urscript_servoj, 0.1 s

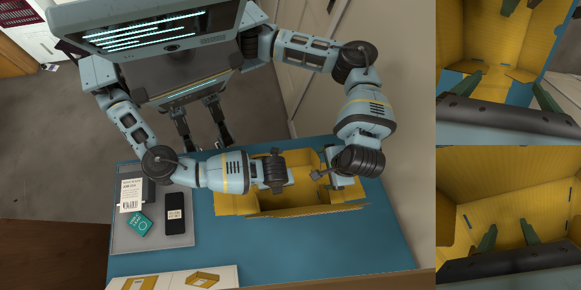R joints 118 -11 -94 60 -89 76 -94, 524 156 19, 6 16 -98, 24 95 17, 49. L joints 127 45 -95 82 100 -102 113, 544 312 91, -18 6 -98, -95 26 19, 107. Torso joints 379. Base. Camera 618 -31 798, -38 6 -92, 36 93 -9
servoj([2.0627, -0.1931, -1.6428, 1.0505, -1.5471, 1.3302, -1.6474]) # right
rq_move(141) # right
servoj([2.2159, 0.7767, -1.6560, 1.4364, 1.7387, -1.7805, 1.9712]) # left
rq_move(6) # left
set_torso([0.379])
set_base([0.000, 0.000, 0.0000])

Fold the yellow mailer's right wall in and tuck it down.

servoj([2.0423, -0.1943, -1.6488, 1.0407, -1.5486, 1.3132, -1.6543]) # right
rq_move(139) # right
servoj([2.1911, 0.7125, -1.6704, 1.3229, 1.7400, -1.7966, 1.9295]) # left
rq_move(47) # left
set_torso([0.378])
set_base([0.000, 0.000, -0.0004])
